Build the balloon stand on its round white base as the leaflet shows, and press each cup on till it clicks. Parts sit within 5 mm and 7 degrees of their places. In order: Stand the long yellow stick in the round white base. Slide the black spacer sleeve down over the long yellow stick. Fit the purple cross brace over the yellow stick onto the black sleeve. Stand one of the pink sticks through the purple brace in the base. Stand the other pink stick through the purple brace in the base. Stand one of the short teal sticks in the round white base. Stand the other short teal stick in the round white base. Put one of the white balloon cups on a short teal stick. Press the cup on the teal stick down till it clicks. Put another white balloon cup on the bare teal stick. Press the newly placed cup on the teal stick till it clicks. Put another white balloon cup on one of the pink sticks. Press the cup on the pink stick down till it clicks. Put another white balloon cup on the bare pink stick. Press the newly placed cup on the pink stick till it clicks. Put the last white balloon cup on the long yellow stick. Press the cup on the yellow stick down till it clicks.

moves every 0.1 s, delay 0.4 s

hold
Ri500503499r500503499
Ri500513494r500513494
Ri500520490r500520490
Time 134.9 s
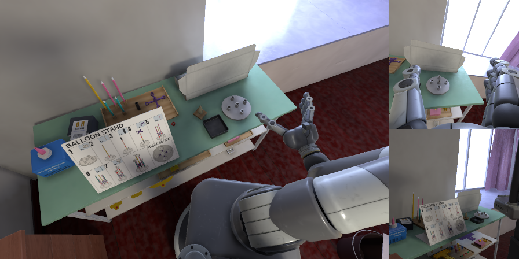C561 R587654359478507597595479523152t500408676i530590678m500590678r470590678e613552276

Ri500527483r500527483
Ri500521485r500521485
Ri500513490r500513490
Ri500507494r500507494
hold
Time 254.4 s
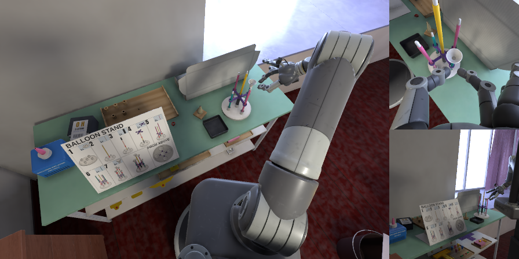C561 R586680420438575524529493596013t500480676i530624657m500516678r470625657e580573337

R482503506t500504500m500495500
R489506504t500504500
R494508501t500504500
R498510500t500502499m500496498
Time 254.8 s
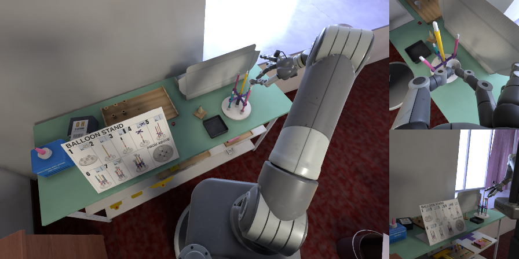C561 R580675421438575522529496596003t500485676i530624657m500511678r470625657e577570337

R500510500t500503499i500495504m500494498r500495504
R500509500i500493506r500493506e505505501
R500510499499500500500t500510496i500493506m500484493
R501511499t500519490i500493506m500470483r500493505
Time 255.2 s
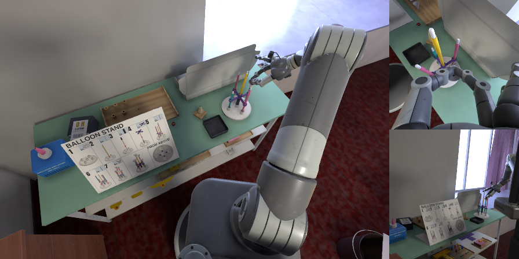C561 R575677423437575522528496596000t500488676i530624657m500508679r470625657e574570338

R500512499t500526485i500492506m500460473r500492506
Rt500525486i500492506m500461474r500492505
Ri500492505r500492505
Ri500493505r500492505
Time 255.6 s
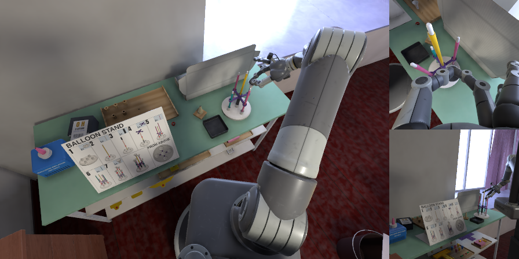C561 R575679423437575522529496596000t500489675i530618663m500506677r470618662e576572339

R499510499i500494504r500492505
R499509499i500495503r500493504
R500497499t500516491i500500499m500471482r500499500
R500483500500499500500t500496498i500510493m500498495r500513492
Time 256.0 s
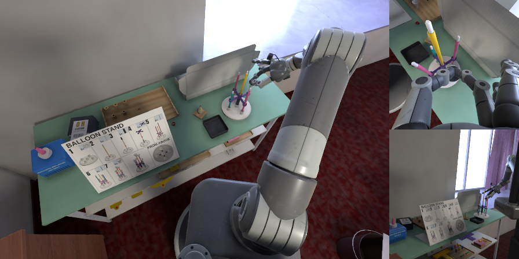C561 R576680424437575522529495596000t500490674i530608670m500506677r470608669e576573339

R500469498501499501500t500480501i500515490m500522500r500520487
R500463493t500478502i500516489m500527502r500516489
R497461487500499501500t500480502i500512490r500511491
R492458482500497502500
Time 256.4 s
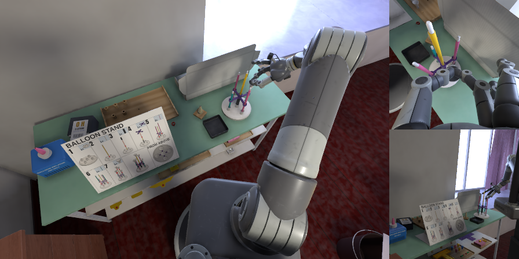C561 R575678423437575522528496596000t500489675i530604672m500506677r470602672e576572338

R485458478500496503500i500505496
R477462475501496503500m500502500
R467473475501495503500
R458485476500494503500i500501499
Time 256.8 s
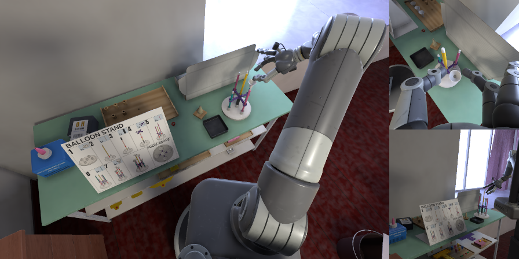C561 R574662419436574522527495596039t500468676i530620661m500531678r470622659e574562333

R454498479500495503500
R453508482500495502500
R453514483500495502500
R453517485500495502500
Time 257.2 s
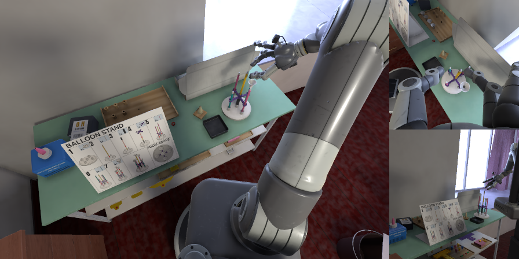C561 R563648408432571519522494597045t500465676i530625657m500533678r470624657e568548323

R454521486500495502500
R455523487500496502500
R456524487500496502500e491504506
R456525487500496501500e492506508
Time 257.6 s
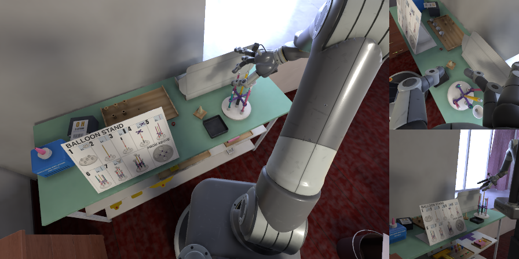C561 R542651400429569515515494599046t500465676i530625657m500534678r470625657e561542319

R458526487500496501500e490507510
R458527487500496502500
R458528487501497502500
R459528487501496502500
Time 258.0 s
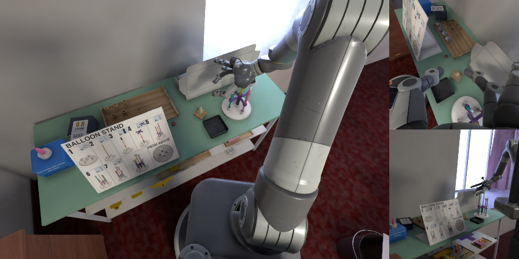C561 R522662394426566510508495600046t500465676i530625657m500534678r470625657e556543322

R459529486500496502500
R459530488500496502500
R460531491501496503500
R460532494501497503500
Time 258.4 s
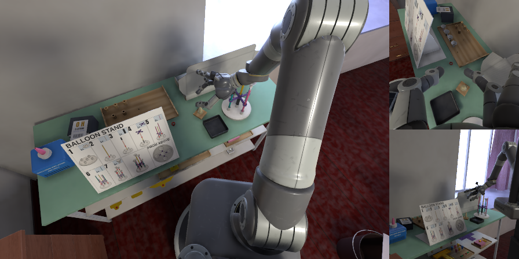C561 R503674388424564506503494600046t500465676i530625657m500534678r470625657e551548327

R460532499500497502500
R460532504500497502500
R460531510501498502500
R461531514501498502500
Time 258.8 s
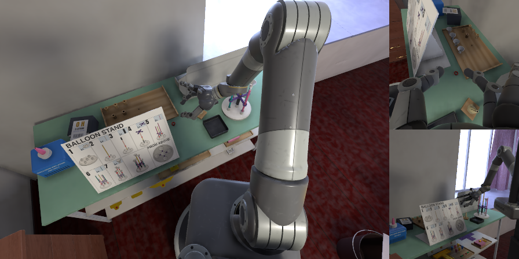C561 R485687383421561501496494600046t500465676i530625657m500534678r470625657e546557336

R462529516500498502500
R463529517500499502500
R467525516501500502500
R473521513
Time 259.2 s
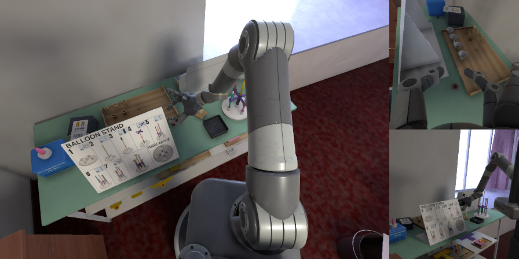C561 R467702386419558497491494599046t500465676i530625657m500534678r470625657e539571345

R480515508
R487510504
R493505502
R499502501500500500500
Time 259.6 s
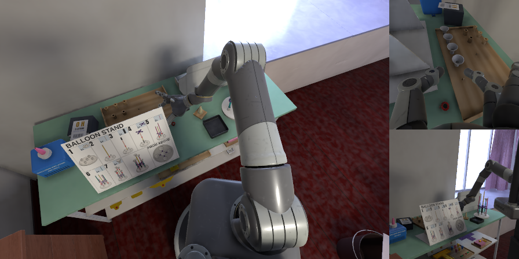C561 R451714393417556494489494599046t500465676i530625657m500534678r470625657e531588351

hold
hold
hold
hold
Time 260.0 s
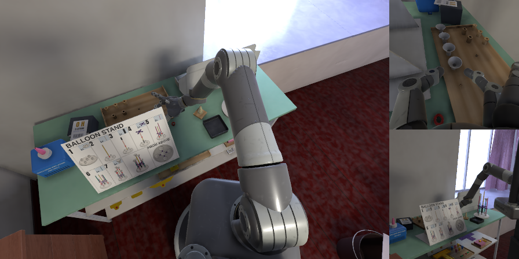C561 R446718394417556495489493599046t500465676i530625657m500534678r470625657e527595352

R494508500t500503500m500497500
R488515501501501500500t500505500m500494500
R483517500t500505500
R483514499t500505500m500494500
R485509499t500505500m500494500
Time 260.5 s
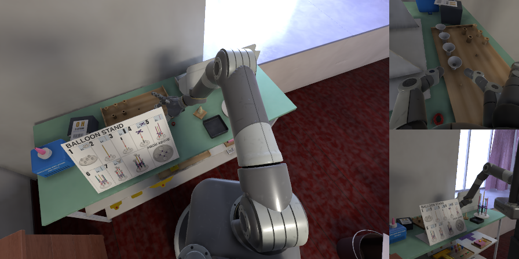C561 R446718395417556495489493599046t500465676i530625657m500534678r470625657e527595352

R488504499t500505500m500494500
R493501499t500505500m500494500
Rt500505500m500494500
R501500500t500505500m500494500
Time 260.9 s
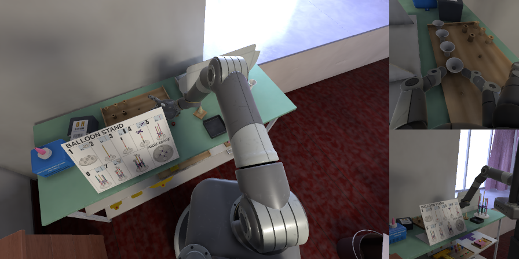C561 R439725394417556495490493599033t500470676i530625657m500527678r470625657e523602353

Rt500505500m500494500
Rt500504499i500499501m500492497r500499501
Rt500513495i500495504m500478490r500495504
Rt500521490i500493506m500466482r500493506
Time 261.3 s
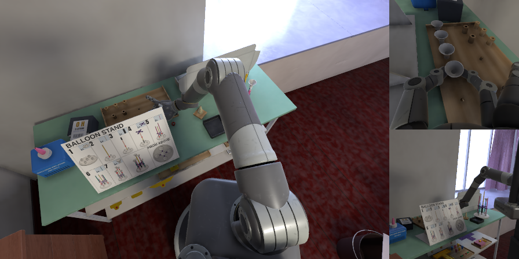C561 R436726394417556496490493599021t500476676i530625657m500520679r470625657e521603353

R500498500t500524489i500492506m500464480r500492506
R503489500500501500500t500525489i500492506m500462480r500492506
R507479499500502500500i500492506m500463480r500492506
R520473499500506500500i500492505r500492505
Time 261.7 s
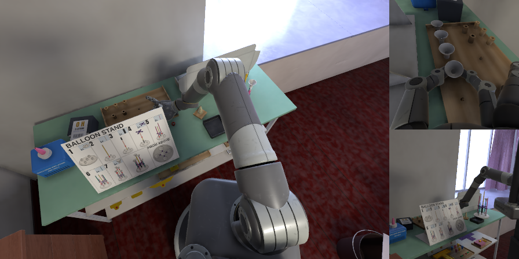C561 R436726394417556496490493599016t500478676i530622660m500517678r470622659e521603353

R532471499500511500500t500518493i500492505m500474487r500492505
R541471499500514500500t500513495i500492505m500481492r500492505
R544473498500516500500t500511496i500492505m500483493r500492505
R543477497499517500500t500513495i500492505m500480491r500492504
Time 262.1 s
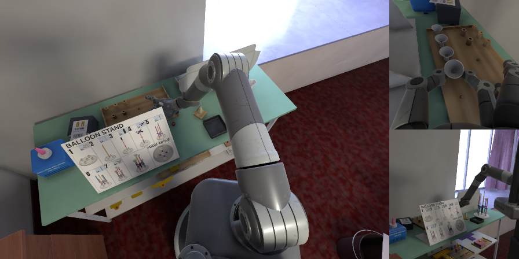C561 R439719394417556498493492599008t500481674i530612667m500513676r470612667e523598352

R540479497499517499500t500516493i500494503m500476488r500491504e522467486
R536481496500517499500t500519492m500472486e515469485
R532483495500517499500t500521490m500468483e512474486
R527486495499517499500t500524489i500498500m500465480e507478487
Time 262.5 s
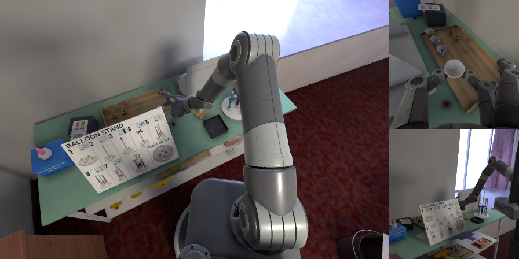C561 R457707394419556518516492598010t500480675i530602673m500514677r470602673e536581349

R524487495499518500500t500525488i500498501m500463478e501479487
R520488494499518500500i500498501
R518489494500518499500
R517489495500518499500
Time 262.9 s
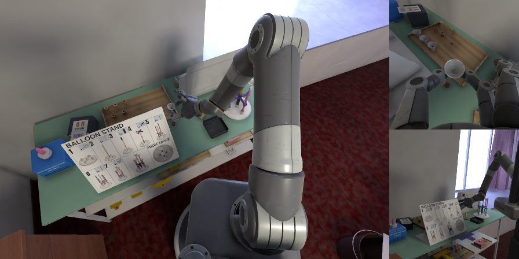C561 R473699393428558538541493591009t500481675i530597676m500514677r470595676e544567343

R516489496500518499500
R515489497500518500500
R514489498500518500500
R515488500500518500500
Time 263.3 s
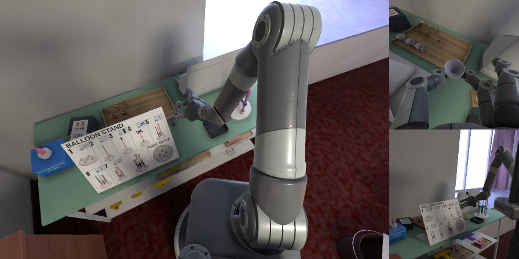C561 R482694390441559555565493576009t500481674i530595676m500514677r470595676e543559337

R516487501500518500500
R518485503500518500500e484485484
R520485505500518500500
R521485507500518500500
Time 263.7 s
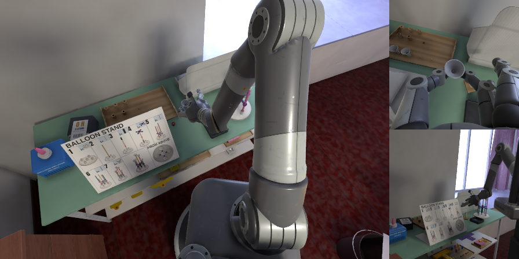C561 R490689389458559569583493556009t500481674i530595677m500514677r470595676e539552332

R523485508501518500500
R523485509501519500500
R524486511501519500500
R524488512501518500500
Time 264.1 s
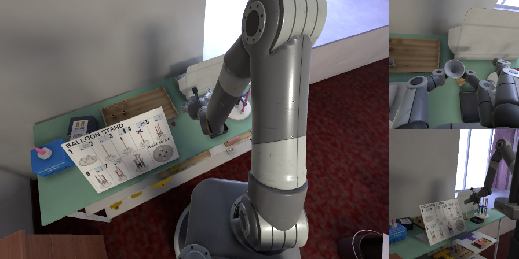C561 R499683391478560577595494531009t500481674i530595677m500514677r470595676e534546326

R524490512501518499500
R524492512501518499500
R523493512502518500500
R523495513502519500500
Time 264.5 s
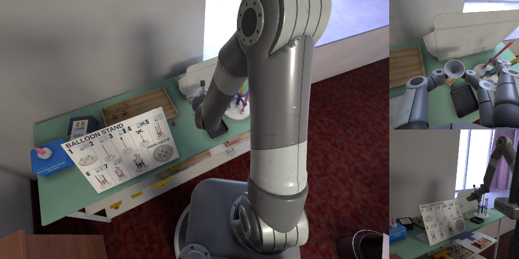C561 R511677395500559581600494504009t500481674i530595677m500514677r470595676e531541320

R523498513501519499500
R522499513501518499500
R522500512501518499500
R523502512501518499500
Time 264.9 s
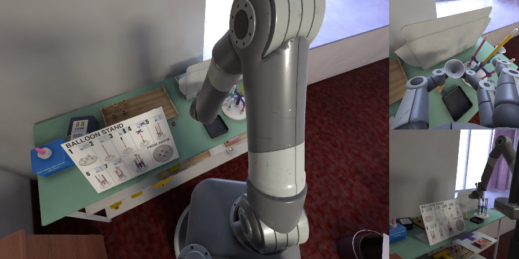C561 R523673399522558578597494477009t500481674i530595677m500514677r470595676e527540318

R523504512501518499500
R522505512501518500500
R521507511501517500500
R519509509500515499500t500522490m500467482
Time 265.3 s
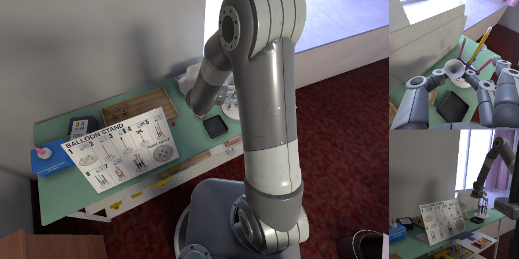C561 R534673404543557570587493451009t500481674i530595677m500514677r470595676e523543320

R515510508500513499500t500517493i500498501m500473487r500498501
R510510505500509500500t500513495m500479491
R506509503500505500500t500510496m500484493
R504505501
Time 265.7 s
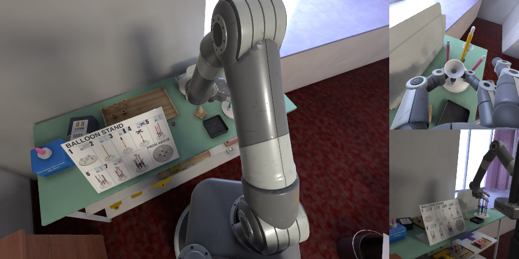C561 R544676408560556557571494430009t500481674i530595677m500514677r470595676e521549326

Ri500501499r500501500
hold
hold
hold
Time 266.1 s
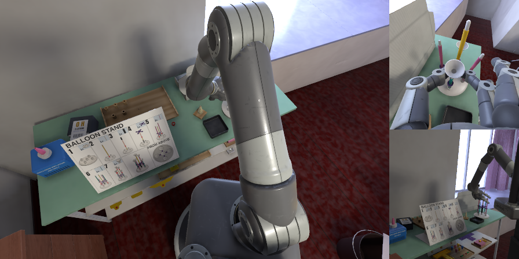C561 R548680410567556549563493422010t500481675i530593677m500514677r470593677e519555331

R499501501500500501500
R499503501498500503500
R500504501497500504500
R500504501497500504500
R499505501498500503500
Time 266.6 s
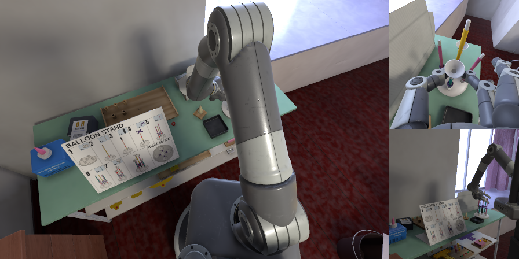C561 R548680410567556549563493422010t500481675i530594676m500514677r470594677e519555331

R500505500499500502500
R500506500
R500506500
R500506500
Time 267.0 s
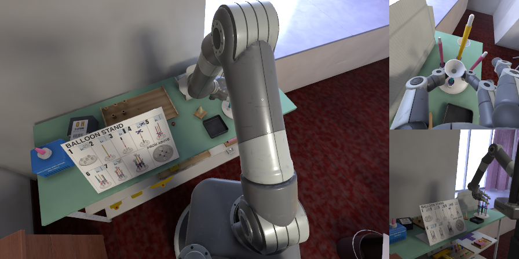C561 R547682411564561547563494423010t500481675i530594676m500514677r470594677e522555332

R500505499
R501505499
R501505499
R501506500
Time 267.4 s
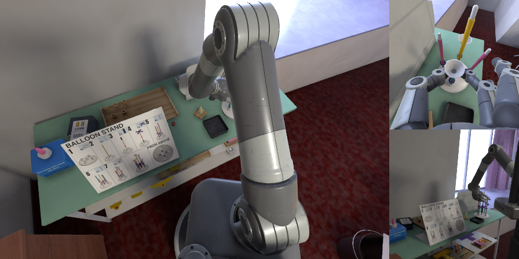C561 R547685411563562546563494423010t500481675i530594676m500514677r470594677e522556333

R501505500
hold
Rt500513495i500501500m500479491
Rt500516494m500475488
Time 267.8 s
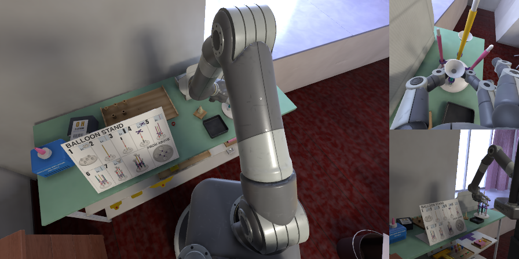C561 R548687411563562546563494423010t500481675i530594676m500514677r470594677e522558334

Rt500518492m500471485
Rt500510496m500483493
R500501500t500501500m500498500
R500500500t500498500m500501500
Rt500497500m500502500
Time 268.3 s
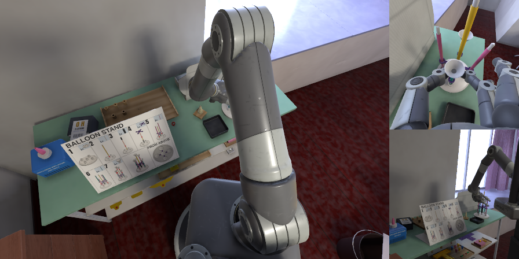C561 R548688411563562547563494423010t500481675i530595676m500515677r470594677e521558334

R498500498t500496500m500503500
R494499494t500496500m500503500
R490498491i500503498m500505500r500504498
R488498490t500499500i500516491r500516491
R490498492i500519489m500504500r500517491
Rt500499501i500519488r500516490
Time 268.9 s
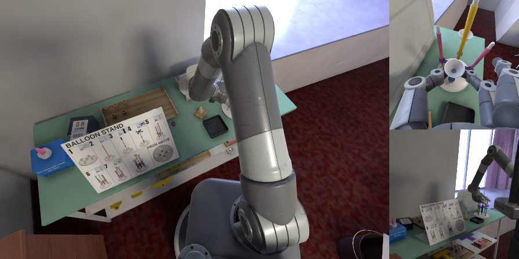C561 R547688410563562546563494423017t500477675i530595676m500518678r470594677e521558334

Ri500514490r500514490
Ri500510492r500512490
R500500500i500506495r500509493
hold
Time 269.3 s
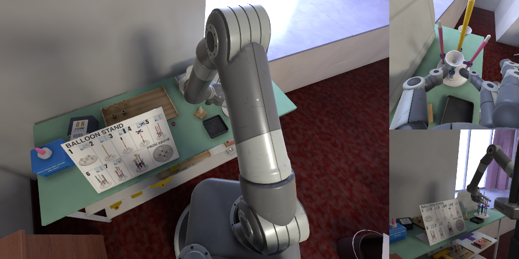C561 R543687406563562547563494423024t500475675i530611667m500523678r470609668e519557332

hold
R497496497t500505500i500501499m500495500
R493492493
R492486493t500505500m500495500
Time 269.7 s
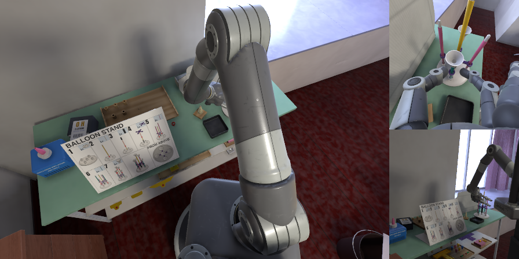C561 R543687406563562546563494423026t500474676i530623658m500523678r470623658e519557332

R495482496t500505500m500495500
R501479501t500505500m500495500e509486491
R506479504500500501500t500505500m500495500
R512485509t500505500m500495500
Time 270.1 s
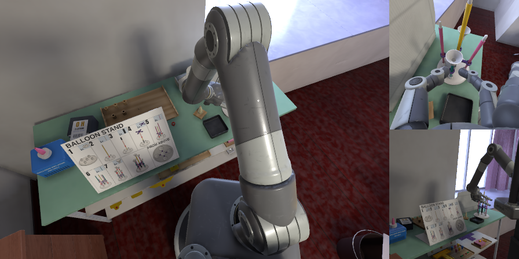C561 R541685404563562546563494423018t500478676i530625657m500519678r470624657e518555331

R515493512501500500500t500505500m500495500
R516500513t500505500m500495500
R513504511500500500500t500505500m500495500
R508506507t500503499i500499501m500495498
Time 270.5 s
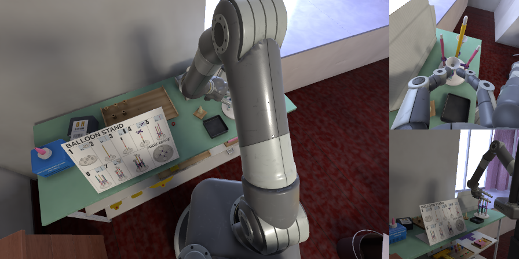C561 R542676405562563547563495423007t500483676i530625657m500514678r470624657e521549326

R504508502t500512495i500495504m500482492r500495504
R502510500t500515493i500493506m500477488r500493506
R500510500t500509496i500492506m500487494r500492506
R500509500t500502499i500492506m500497499r500492506
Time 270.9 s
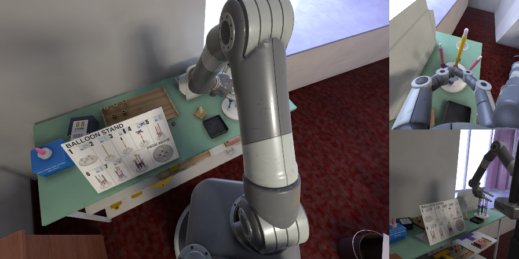C561 R548676410562562547563495423000t500488676i530625657m500509679r470624657e524550328

R499510499t500510495i500492506m500483492r500492506
R500512499t500520489i500492505m500469481r500492505
R500513500t500526485i500492505m500461474r500492505
R500512499i500492505m500461475r500492505
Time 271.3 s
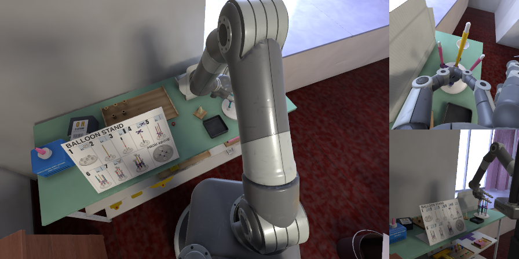C561 R548679411563562547563495423000t500490675i530617663m500507677r470616664e524552330

Rt500525486i500492505r500492505
Ri500492505r500492504
Ri500493503r500494503
R500509499t500524487i500496502m500462476
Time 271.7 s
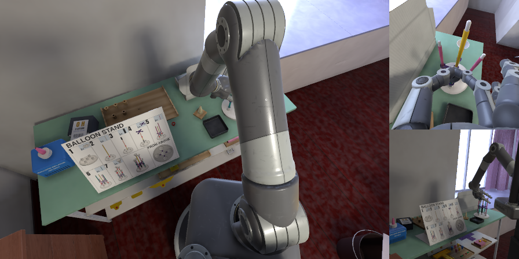C561 R548680412563561548563495423000t500491674i530607670m500507677r470607670e523553332

R500496500499500500500t500513492i500505497m500476485r500506497
R499481500500499500500t500491499i500518489m500504497r500517490
R495474499500496500500t500480501i500523485m500524501r500521486
R489479494500493500500t500478502i500519487m500526502r500519486
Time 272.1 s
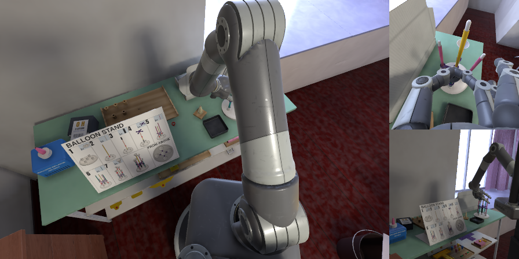C561 R548680412563561548563495423000t500491674i530597675m500507677r470598675e523553331

R483488492500488500500t500481502i500511491r500512490
R478494491500484500500i500505496m500509501
R477497490500482500500t500494500i500502498
R477499489500482500500i500504496
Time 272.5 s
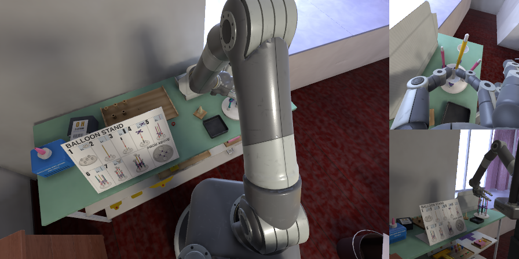C561 R547672410561562550567495426017t500480675i530617663m500519676r470616664e524548326

R478502490500482500500i500503497e508492491
R478503490500481500500e510493493
R479503490500481500500
R479503489501482501500
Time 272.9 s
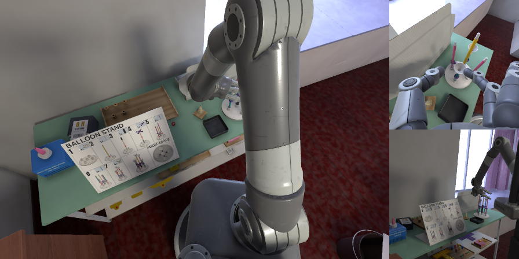C561 R537670407547562563583495444044t500465676i530623659m500533678r470624657e525542320

R479505489500482501500
R480506489500481500500
R480507489501481500500
R480508489501482501500
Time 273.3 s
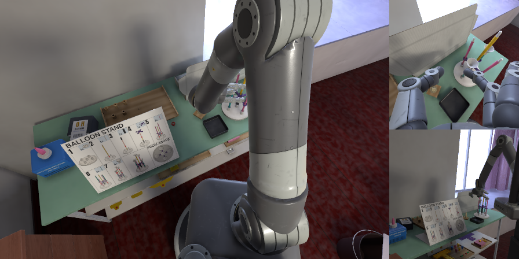C561 R526671402528561574595494469045t500465676i530622659m500533678r470624657e528539316

R481509489500482501500
R482511488500481500500
R483511489500481500500
R483511490500481501500
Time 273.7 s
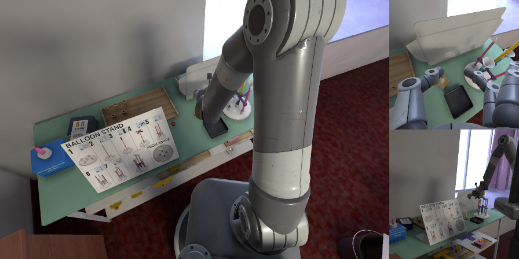C561 R517674397506561579600494497045t500465676i530622659m500533678r470624657e532538316

R483512490500481501500
R484513490500481501500
R485513491500481501500
R485512493500481500500
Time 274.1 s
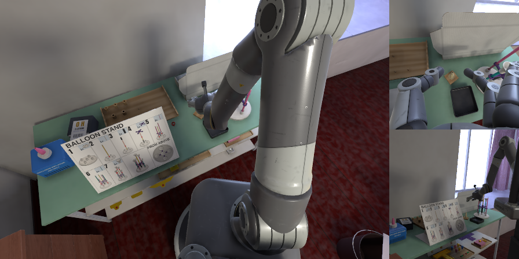C561 R508678392484561578597494524046t500465676i530622659m500533678r470624657e537540320

R486512494500482500500
R486513495500482500500
R487513495499481500500
R488513497499481500500
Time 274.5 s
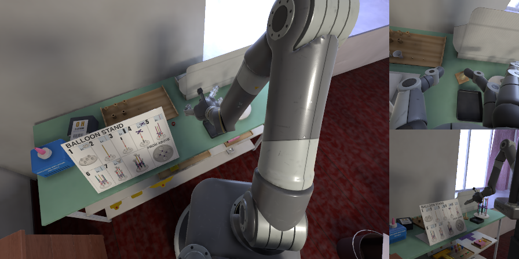C561 R500684387463561570586494551046t500465676i530622659m500533678r470624657e545545325

R488512498499481500500e511514511
R488513499499482499500
R487513500499482499500
R486512501500481499500
